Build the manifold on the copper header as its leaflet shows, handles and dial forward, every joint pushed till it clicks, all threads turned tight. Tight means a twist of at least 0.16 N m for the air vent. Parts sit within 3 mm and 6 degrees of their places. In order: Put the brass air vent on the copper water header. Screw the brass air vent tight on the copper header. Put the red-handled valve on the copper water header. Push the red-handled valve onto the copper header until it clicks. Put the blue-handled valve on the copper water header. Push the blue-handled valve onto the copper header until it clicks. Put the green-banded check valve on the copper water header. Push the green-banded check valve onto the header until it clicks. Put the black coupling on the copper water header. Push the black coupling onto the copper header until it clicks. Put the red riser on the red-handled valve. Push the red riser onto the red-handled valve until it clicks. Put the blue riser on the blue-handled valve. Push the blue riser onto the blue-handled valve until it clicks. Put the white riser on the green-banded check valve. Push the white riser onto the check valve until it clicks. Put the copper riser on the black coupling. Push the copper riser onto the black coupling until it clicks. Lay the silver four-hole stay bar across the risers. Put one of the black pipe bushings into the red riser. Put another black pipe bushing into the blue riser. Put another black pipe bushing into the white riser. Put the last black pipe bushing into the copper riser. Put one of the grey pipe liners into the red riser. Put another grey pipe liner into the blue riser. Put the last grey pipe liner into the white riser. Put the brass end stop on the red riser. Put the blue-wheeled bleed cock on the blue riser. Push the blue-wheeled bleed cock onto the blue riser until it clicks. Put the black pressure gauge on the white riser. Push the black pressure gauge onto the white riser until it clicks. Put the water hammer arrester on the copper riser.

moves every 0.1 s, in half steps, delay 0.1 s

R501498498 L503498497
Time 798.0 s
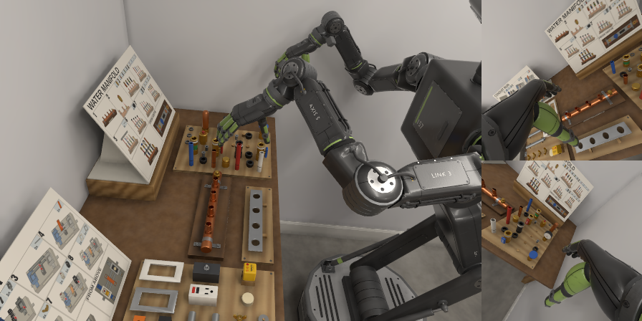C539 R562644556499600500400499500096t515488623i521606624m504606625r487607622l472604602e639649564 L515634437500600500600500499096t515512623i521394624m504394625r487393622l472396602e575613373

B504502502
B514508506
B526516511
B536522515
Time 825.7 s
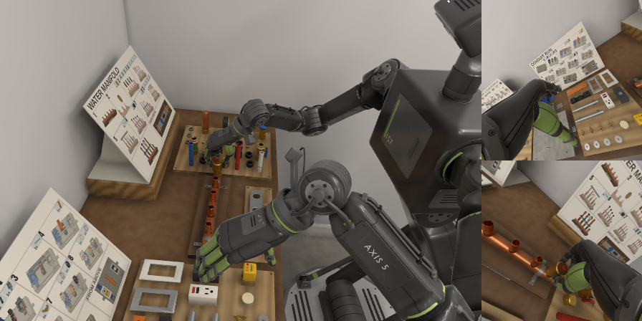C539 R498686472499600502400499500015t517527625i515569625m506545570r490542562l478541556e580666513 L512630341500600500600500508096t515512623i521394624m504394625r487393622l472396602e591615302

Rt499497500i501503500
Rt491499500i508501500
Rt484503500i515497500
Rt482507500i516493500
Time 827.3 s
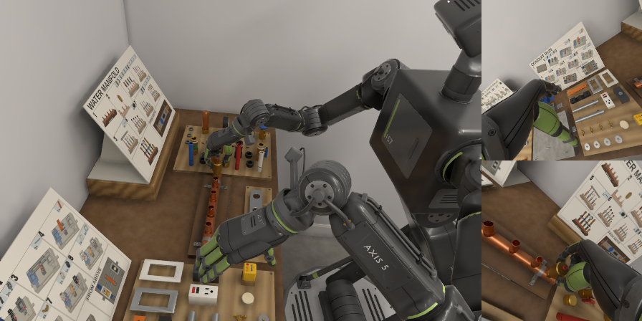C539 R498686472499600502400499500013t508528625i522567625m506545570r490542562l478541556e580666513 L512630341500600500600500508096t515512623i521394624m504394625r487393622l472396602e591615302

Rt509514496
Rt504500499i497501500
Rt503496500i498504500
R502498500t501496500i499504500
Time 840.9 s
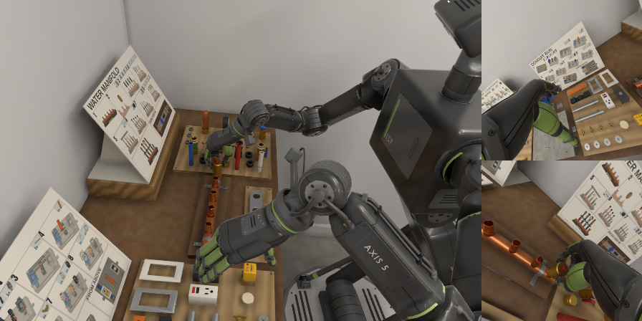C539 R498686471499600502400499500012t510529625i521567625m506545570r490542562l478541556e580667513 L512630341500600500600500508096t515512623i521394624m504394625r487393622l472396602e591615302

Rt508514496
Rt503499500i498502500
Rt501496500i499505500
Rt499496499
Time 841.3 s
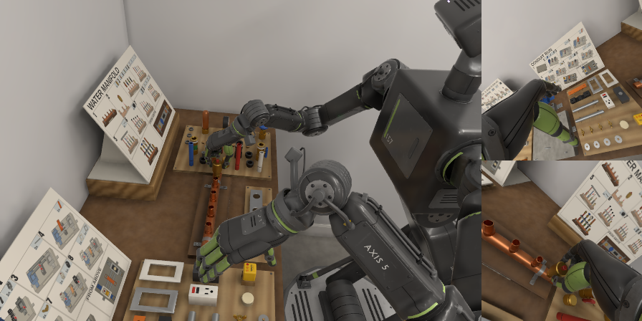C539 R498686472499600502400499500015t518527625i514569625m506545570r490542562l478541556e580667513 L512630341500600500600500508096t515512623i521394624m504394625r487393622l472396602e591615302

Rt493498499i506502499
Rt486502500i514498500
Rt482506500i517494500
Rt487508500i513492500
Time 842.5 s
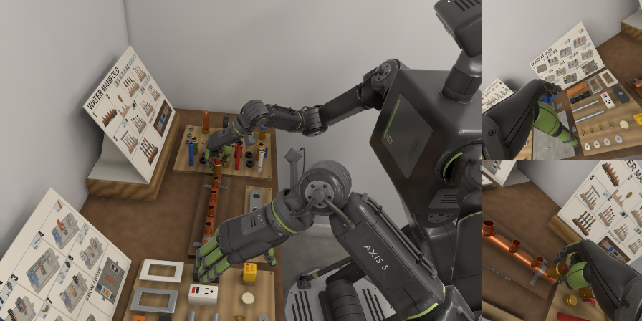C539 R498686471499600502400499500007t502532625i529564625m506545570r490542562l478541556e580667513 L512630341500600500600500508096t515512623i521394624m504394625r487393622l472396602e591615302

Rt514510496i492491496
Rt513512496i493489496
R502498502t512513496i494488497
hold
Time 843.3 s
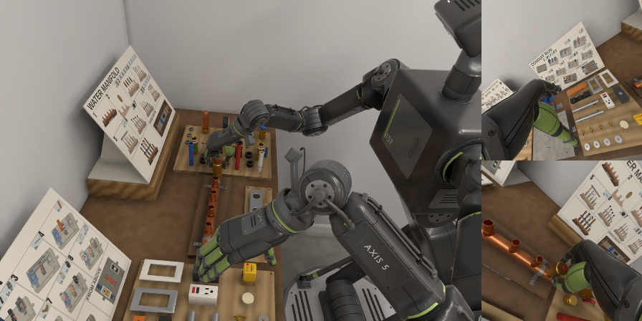C539 R498686472499600502400499500017t518525625i514570625m506545570r490542562l478541556e580667513 L512630341500600500600500508096t515512623i521394624m504394625r487393622l472396602e591615302

Rt488500500i511500500
Rt482505500i516495500
Rt484508500i516492500
Rt492509499i507491499
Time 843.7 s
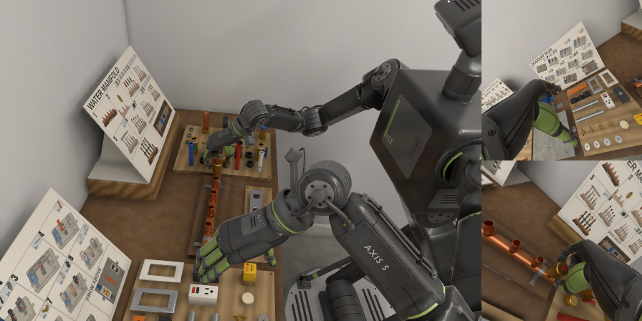C539 R498686471499600502400499500020t510523625i522572625m506545570r490542562l478541556e580667513 L512630341500600500600500508096t515512623i521394624m504394625r487393622l472396602e591615302

Rt503511499i499490498
Rt509513498i493488497
Rt512509500
Ri494492498
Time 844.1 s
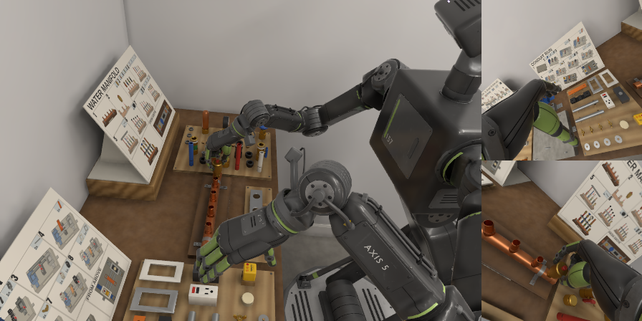C539 R498686472499600502400499500005t500534624i531562624m506545570r490542562l478541556e580667513 L512630341500600500600500508096t515512623i521394624m504394625r487393622l472396602e591615302

Rt511508499i494492497
Rt512508498i493492497
Rt513509497i493491496
Rt513510497i492491497
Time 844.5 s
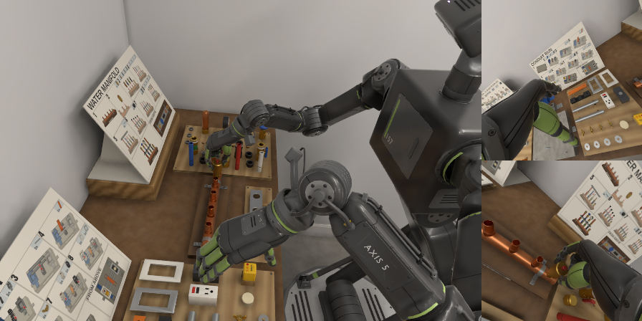C539 R498686472499600502400499500008t503531625i528564625m506545570r490542562l478541556e580667513 L512630341500600500600500508096t515512623i521394624m504394625r487393622l472396602e591615302

Rt513511496i492490496
Rt512513496i493489497
Rt511514496
Rt505501500i497501500
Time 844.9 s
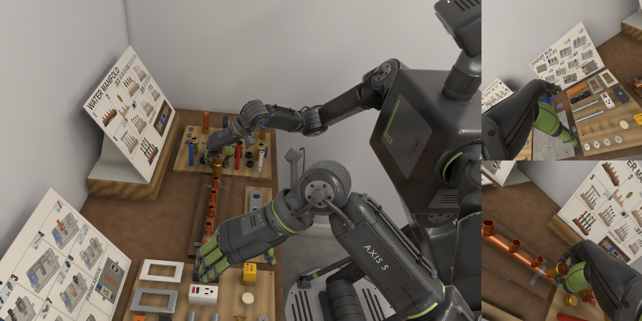C539 R498686472499600502400499500014t513527625i517568625m506545570r490542562l478541556e580667513 L512630341500600500600500508096t515512623i521394624m504394625r487393622l472396602e591615302

Rt504499500i499503500
Rt502496500i499505500
Rt499497500i501503500
Rt491499500i507501500
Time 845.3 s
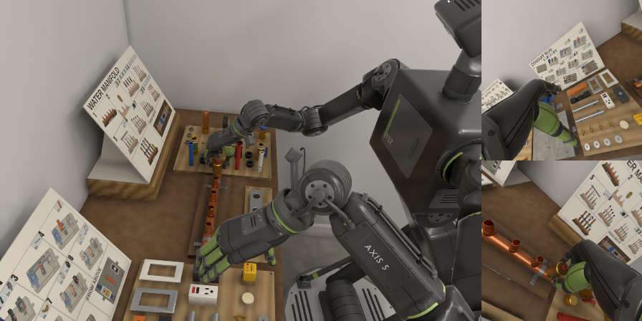C539 R498686471499600502400499500018t518525625i515572625m506545570r490542562l478541556e580667513 L512630341500600500600500508096t515512623i521394624m504394625r487393622l472396602e591615302

Rt484503500i515497500
Rt482507500i516493500
Rt489509499i511492499
Rt499510499i502490499
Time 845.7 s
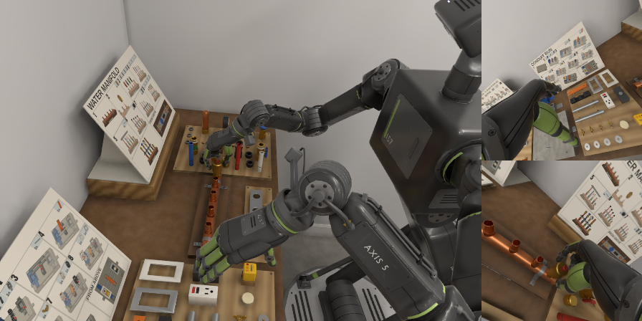C539 R498686471499600502400499500017t502526625i529570625m506545570r490542562l478541556e580667513 L512630341500600500600500508096t515512623i521394624m504394625r487393622l472396602e591615302

Rt507512499i495488498
Rt510513498i493488497
Rt511509499i494491497
Rt511508499i494492497
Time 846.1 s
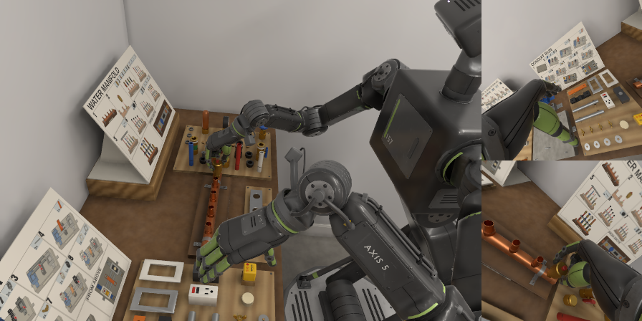C539 R498686471499600502400499500005t500533625i531562625m506545570r490542562l478541556e580667513 L512630341500600500600500508096t515512623i521394624m504394625r487393622l472396602e591615302

Rt512508499i493492497
Rt513509498i493492497
Rt513510497i492491496
Rt512510496i492491496
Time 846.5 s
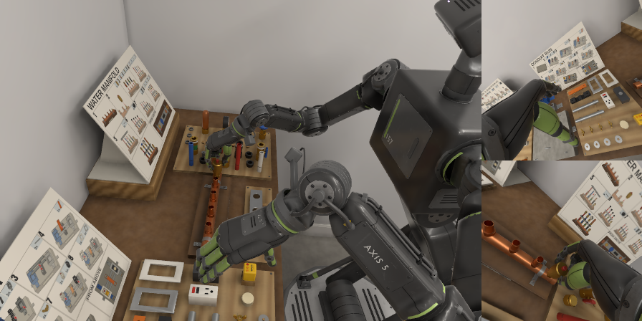C539 R498686471499600502400499500009t505531625i527565625m506545570r490542562l478541556e580667513 L512630341500600500600500508096t515512623i521394624m504394625r487393622l472396602e591615302

Rt512512496i493490496
R502498502t511513496i495488497
hold
Rt503499499i497501500
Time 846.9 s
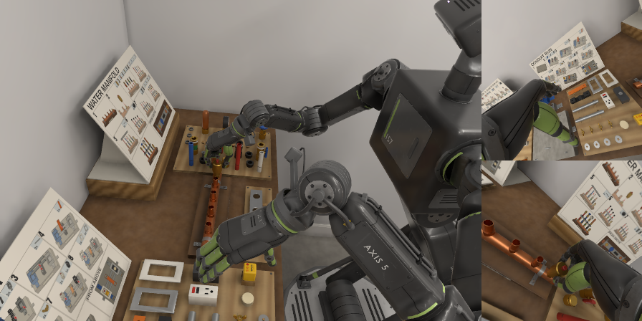C539 R498686472499600502400499500014t514527625i518568625m506545570r490542562l478541556e580667513 L512630341500600500600500508096t515512623i521394624m504394625r487393622l472396602e591615302

Rt502496500i499504500
Rt500496500i499505500
Rt495498500i505503500
Rt487501500i512499500
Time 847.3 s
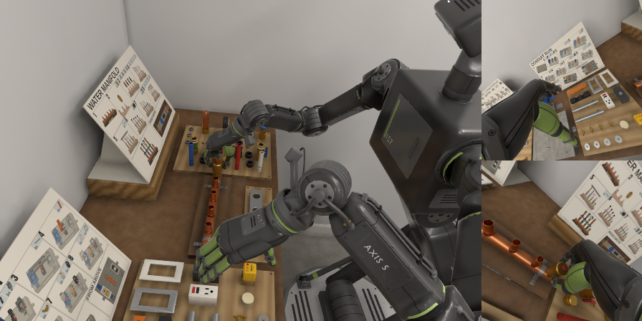C539 R498686472499600502400499500018t518525624i515571625m506545570r490542562l478541556e580667513 L512630341500600500600500508096t515512623i521394624m504394625r487393622l472396602e591615302

Rt482506500i517494500
Rt485508500i514492500
Rt494509499i505491499
Rt504512499i497489498
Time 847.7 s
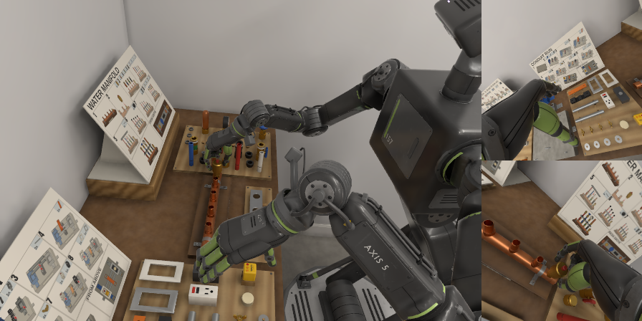C539 R498686471499600502400499500016t502526625i530569625m506545570r490542562l478541556e580667513 L512630341500600500600500508096t515512623i521394624m504394625r487393622l472396602e591615302

Rt509513499i493487497
Rt511509500i494491498
Rt511508499i494492497
Rt512508499i494492497
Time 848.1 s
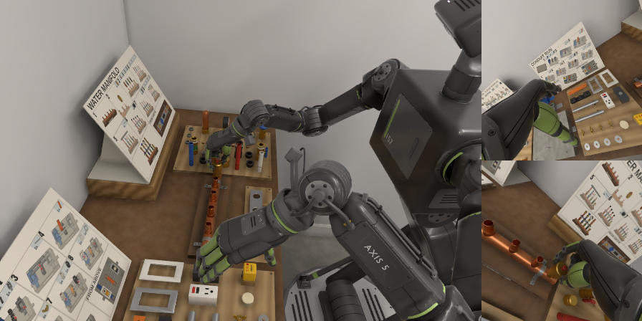C539 R498686472499600502400499500005t500533625i531562625m506545570r490542562l478541556e580667513 L512630341500600500600500508096t515512623i521394624m504394625r487393622l472396602e591615302

Rt512508498i493492497
Rt513509497i492492496
Rt514510496i492491496
Rt513512496i492490496
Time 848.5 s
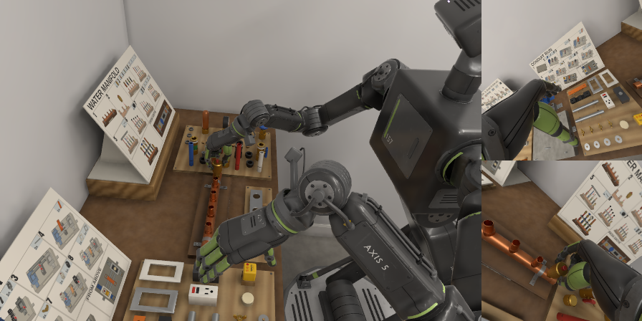C539 R498686472499600502400499500010t505530625i526565625m506545570r490542562l478541556e580667513 L512630341500600500600500508096t515512623i521394624m504394625r487393622l472396602e591615302

Rt512513496i494489497
Rt510514496
Rt505501500i497501500
Rt503498500i498503500
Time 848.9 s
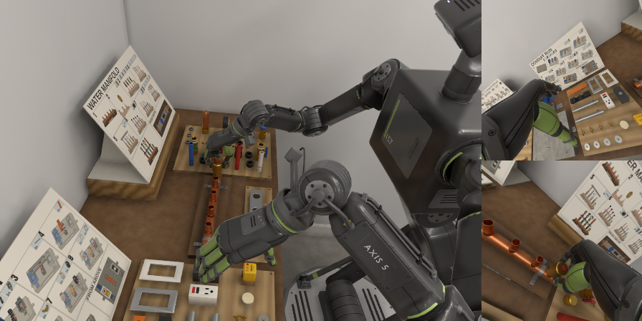C539 R498687472499600502400499500015t515527625i516568625m506545570r490542562l478541556e580667513 L512630341500600500600500508096t515512623i521394624m504394625r487393622l472396602e591615302

Rt503496500i499504500
Rt498497500i502503500
Rt490499500i509501500
R502500502t483504500i516496500
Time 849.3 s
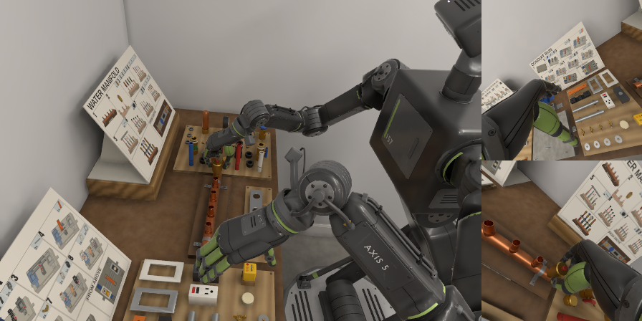C539 R498686471499600502400499500020t518523625i515573625m506545570r490542562l478541556e580667513 L512630341500600500600500508096t515512623i521394624m504394625r487393622l472396602e591615302

Rt483508500i516493500
Rt490509499i509492499
Rt500511499i500490499
Rt508513499i494488498
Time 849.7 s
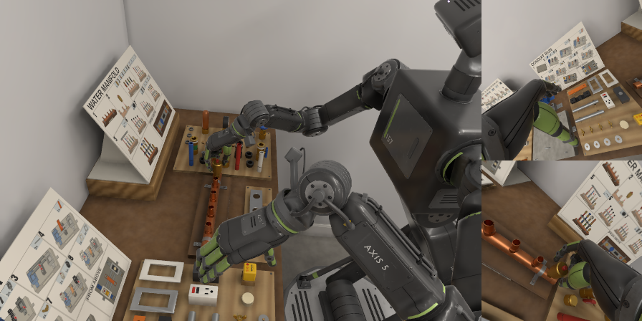C539 R498687471499600502400499500011t498530625i533566625m506545570r490542562l478541556e580667513 L512630341500600500600500508096t515512623i521394624m504394625r487393622l472396602e591615302

Rt510512499i493488497
Rt510507499i494491497
Rt510506499i494492497
Rt512506499i494492497
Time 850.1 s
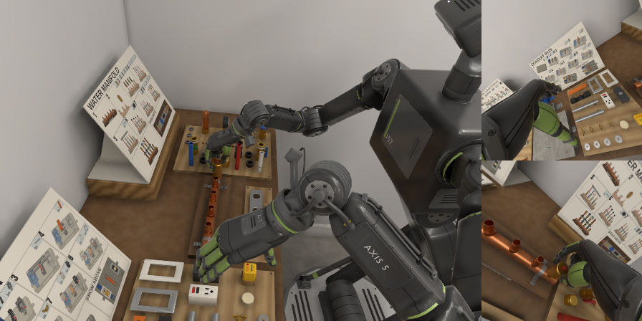C539 R498687471499600502400499500003t501536624i530562625m506545570r490542562l478541556e580667513 L512630341500600500600500508096t515512623i521394624m504394625r487393622l472396602e591615302

Rt513507498i493492497
Rt513508497i492492496
Rt513510496i492491496
Rt512512496i493489496
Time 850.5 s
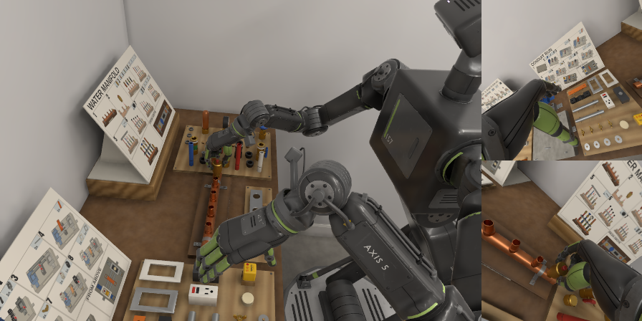C539 R498687472499600502400499500011t507530625i524566625m506545570r490542562l478541556e580667513 L512630341500600500600500508096t515512623i521394624m504394625r487393622l472396602e591615302

Rt511513496i495488497
hold
Rt504499500i498502500
Rt502496500i499505500
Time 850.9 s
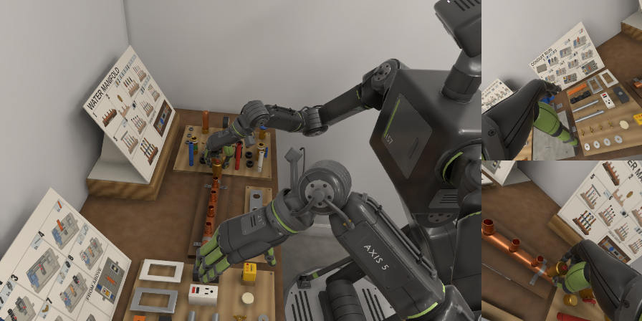C539 R498687472499600502400499500014t517527625i515569625m506545570r490542562l478541556e581667513 L512630341500600500600500508096t515512623i521394624m504394625r487393622l472396602e591615302

Rt500496500
Rt493497500i506502500
Rt485502500i514498500
Rt481506500i517493500
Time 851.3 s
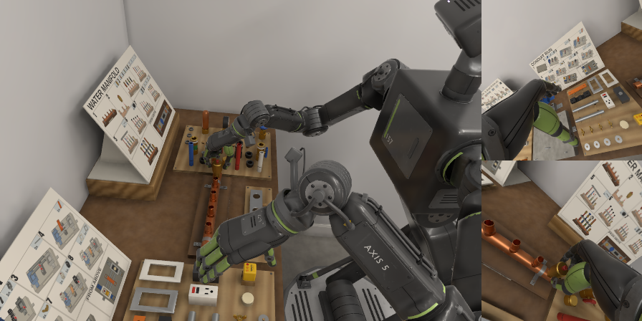C539 R498687471499600502400499500021t516523625i516573625m506545570r490542562l478541556e580667513 L512630341500600500600500508096t515512623i521394624m504394625r487393622l472396602e591615302

Rt486509500i512492500
Rt496510499i503491499
Rt506512499i496489498
Rt510513498i493487497
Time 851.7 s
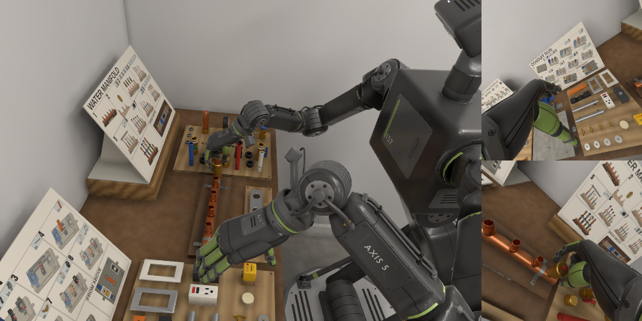C539 R498687471499600502400499500008t498531625i533565625m506545570r490542562l478541556e580667513 L512630341500600500600500508096t515512623i521394624m504394625r487393622l472396602e591615302

Rt511508500i494491498
Rt511508499
Rt512508499i494492497
Rt513508498i493492496
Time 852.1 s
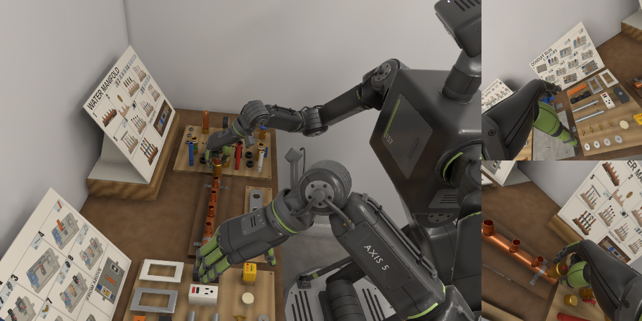C539 R498687472499600502400499500006t501533625i530563625m506545570r490542562l478541556e580667513 L512630341500600500600500508096t515512623i521394624m504394625r487393622l472396602e591615302

Rt514509497i492491496
Rt514510496i492491496
Rt514512496i493489496
Rt512513496i494488496
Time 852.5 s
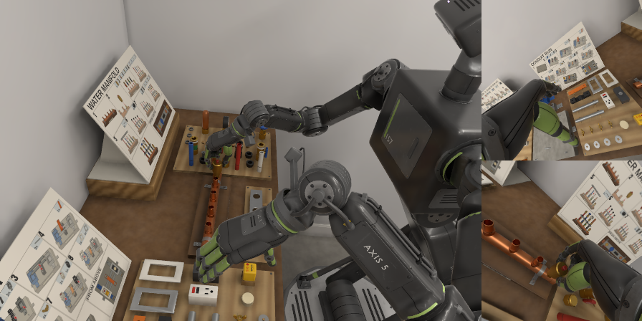C539 R498687472499600502400499500013t508528625i523567625m506545570r490542562l478541556e580667513 L512630341500600500600500508096t515512623i521394624m504394625r487393622l472396602e591615302

Rt510514496i497487497
Rt504500500i497501501
Rt503497500i499504501
Rt501496500i499504500
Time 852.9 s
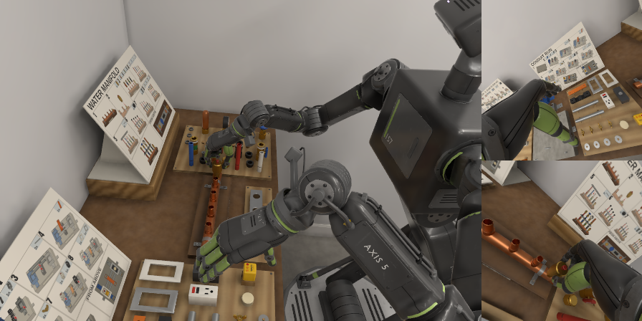C539 R498687472499600502400499500015t517527625i515569625m506545570r490542562l478541556e581667513 L512630341500600500600500508096t515512623i521394624m504394625r487393622l472396602e591615302

Rt496497499i503503499
Rt488500499i511500499
Rt482505500i516495500
Rt483508500i515492500
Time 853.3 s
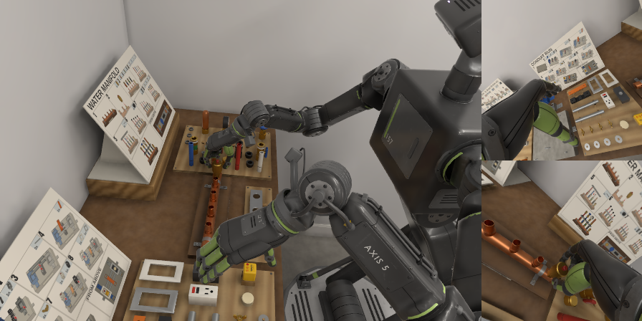C539 R498687471499600502400499500020t513523624i519573625m506545570r490542562l478541556e580667513 L512630341500600500600500508096t515512623i521394624m504394625r487393622l472396602e591615302

Rt492509500i507491499
Rt503511500i499490499
Rt509513499i493488497
Rt512509500
